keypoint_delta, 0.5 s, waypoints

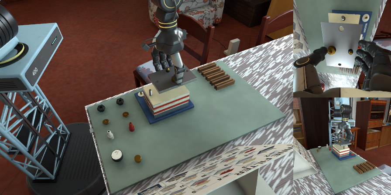R 47 511 610, 4 100 -9, -38 10 92, 91, tips 0 -58 176, 30 56 178, 0 56 178, -30 56 178. Base. Camera 709, -7 73 68, 100 9 0

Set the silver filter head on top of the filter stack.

R476511490494502513505500486t500532495i500481499m500480498r500479498 B500500500
